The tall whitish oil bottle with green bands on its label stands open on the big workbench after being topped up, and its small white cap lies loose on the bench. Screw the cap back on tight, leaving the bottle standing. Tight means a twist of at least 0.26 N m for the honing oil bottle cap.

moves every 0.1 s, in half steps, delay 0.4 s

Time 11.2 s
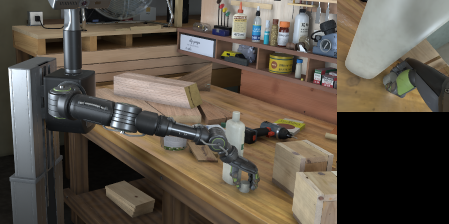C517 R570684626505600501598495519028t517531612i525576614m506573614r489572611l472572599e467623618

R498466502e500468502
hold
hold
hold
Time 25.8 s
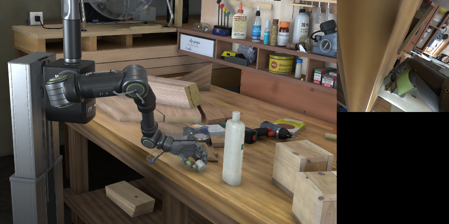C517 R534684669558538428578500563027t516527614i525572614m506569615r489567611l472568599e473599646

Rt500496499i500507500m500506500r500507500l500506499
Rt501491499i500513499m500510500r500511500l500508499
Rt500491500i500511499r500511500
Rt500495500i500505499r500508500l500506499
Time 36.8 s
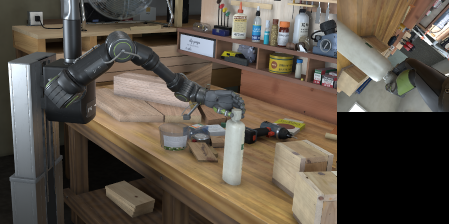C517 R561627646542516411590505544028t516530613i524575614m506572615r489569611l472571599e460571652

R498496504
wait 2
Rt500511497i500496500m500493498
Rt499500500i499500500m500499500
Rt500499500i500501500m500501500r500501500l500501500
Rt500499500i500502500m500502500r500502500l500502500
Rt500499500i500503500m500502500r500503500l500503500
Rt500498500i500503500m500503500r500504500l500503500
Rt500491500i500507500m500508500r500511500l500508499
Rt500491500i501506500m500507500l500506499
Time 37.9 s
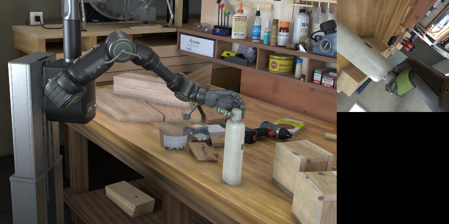C517 R561626647542516411590506544031t516527613i524576614m506573615r489570611l472571599e460571652

Rt500494500i501504500l500506499
Ri501500500m500501499l500505499
Ri500498500
hold
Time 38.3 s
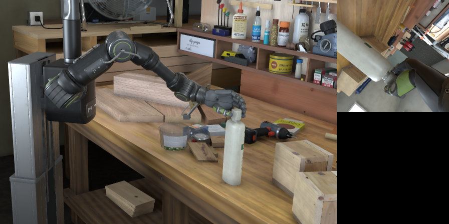C517 R561626647542516411590505544042t516522613i524581614m507579615r489577612l472577599e460571652

R498498500506500506500e499496482
R498496498518496513500
R498492496531492519500
R496490498535490521500
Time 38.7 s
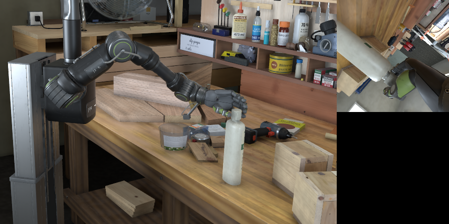C517 R561626647542516411590505544046t516518613i525580614m507582614r489582611l472582597e460571652

R498490498535492523500
R500492498535492523500
R500492500535490523500
R500492498535490523500
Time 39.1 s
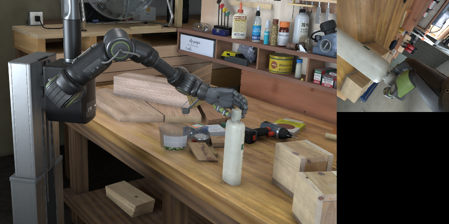C517 R561626646543533416588508548045t516518613i524578614m507582614r489582611l472583597e458568646

R500492498535490523500
R500492496533492521500
R500494498533492523500
R500494498533490523500
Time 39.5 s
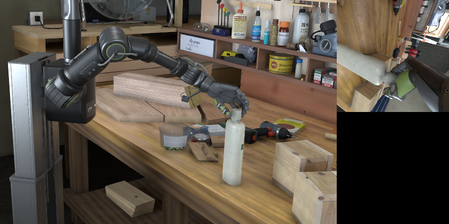C517 R561625647541558429583509555045t516518613i524578614m507582614r489582611l472583597e456567636

R500496498535490523500
R500494496535490523500
R500494496533490523500
R502494498533490521500
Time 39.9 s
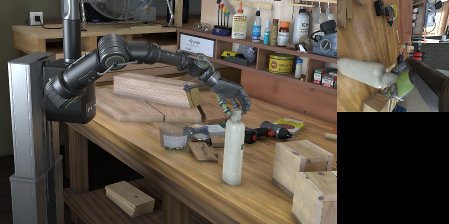C517 R561625646533578447578508561045t516518613i524578614m507582614r489582611l472583597e457571625

R502496498533492521500
R502496498533492523500
R502496498531492521500
R502496500529492519500
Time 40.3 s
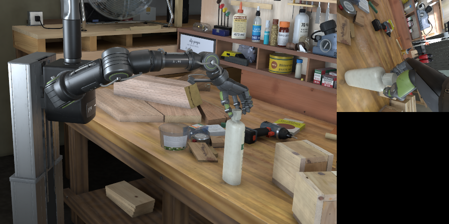C517 R562624645521594473572503569045t516518613i524578614m507582614r489582611l472583597e461582619

R498496500523494515500
R494498502514498509500
hold
hold
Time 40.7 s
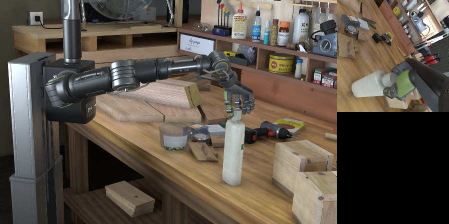C517 R562624645508600495568498573045t516518613i524578614m507582614r489582611l472583597e468591626

hold
hold
Ri500504500
R500498502t500502500i501503500m500499500r500499500l500499500
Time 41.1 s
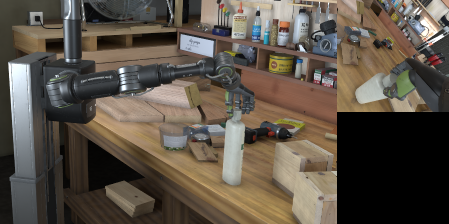C517 R562624646503600502567496574045t516518613i524578614m507582614r489582611l472583597e471595632

R498496500500510498500i500502500
R496498500500520500500t500501500
R492498496500522500500i500499500l500499500
Rl500500501
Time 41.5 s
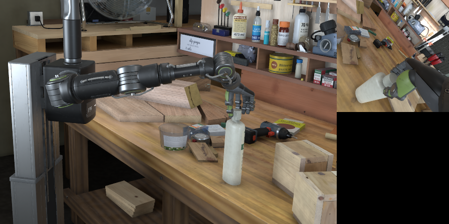C517 R562624645504600502568496574046t516518613i525580614m507582614r489582611l472583597e471595632

hold
hold
R498498504t500505500i500502500m500496500r500495500l500498500
Rl500495501
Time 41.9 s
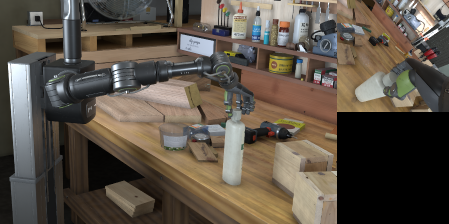C517 R561624645504600501576496565045t516520613i525580614m507581614r489581611l472581597e467590623

Rm500495500r500495500l500495501
Rt500504500m500496500r500495500l500494501
Rt500504500m500496500r500494500l500495501
Rm500501500r500494500l500495500
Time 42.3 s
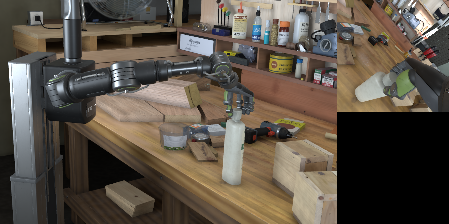C517 R561624645504600501576496565041t516523613i525582614m507578614r489578612l472577599e466590622

Rt500504500r500494500l500495500
Rt500504500r500494500l500497500
Rt500504500r500494500l500500501
Rt500504500r500494500l500499500
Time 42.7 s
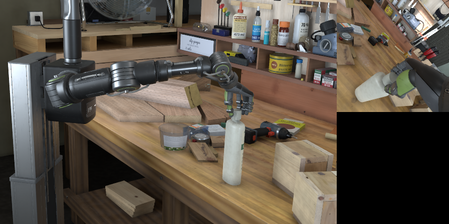C517 R561624645504600501576496565036t516527613i525582614m506575614r489572612l472571599e466590622

Rt500501500l500501500
Rt501508497i500495500m500498500r500510500l500508499
Rt502516494i499491500m500496499
Rt501511496i500495500m500497499
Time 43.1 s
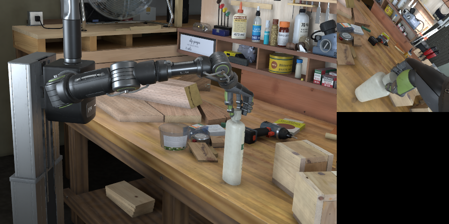C517 R561624645504600501576496565033t516530613i525582614m507577614r489565612l472569600e466590622

R498500504t501511496i500496500m500496499
R498504504t501513496i500494500m500495499
R498504502500516500500t502514495i499493500l500503500
R498504504500546500500t502516494m500494499e471470465
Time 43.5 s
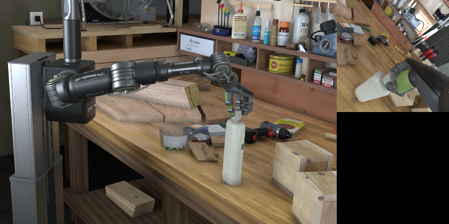C517 R561624645504600501576496565028t517534612i525579614m507577614r489572612l472572599e466590622

R496504504500572500500t503519493i499491500m500493499
R496506506500588500500t504521492i499490500
R496506506500598500500
R498506506498608500500t505522491i499489499m500492499r500499500l500499500e489428588
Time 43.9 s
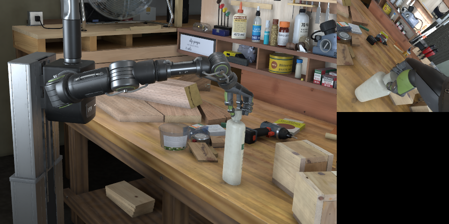C517 R561624645504600501580496560028t516534612i525579614m507577614r489574612l472574599e465589621

R502506502498614500500t506522491
R502506500498614500500
R502506500500608500500
R502504500500592500500t504516494i499493500m500494499e545560580
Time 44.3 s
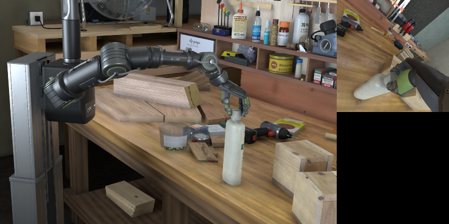C517 R560624646504600498600496494027t515534612i525578614m507577614r489574612l472575599e459573626

R500502502500558500500t501505499i500498500m500498500
R498500500t499499500i500501500m500501500r500501500l500501500
Rt499498500m500502500r500502500l500502500
Rt500498500i500502500m500503500r500503500l500503500
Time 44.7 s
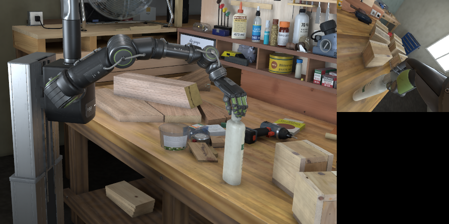C517 R561624646502600496575496435027t516534612i526578614m507576614r489574612l472574599e462573643

Rt500498500i500502500m500503500r500504500l500503499
Rt500497500i500503500m500503500r500504500
Rm500501500l500501500
Rt500497500r500503500l500502500
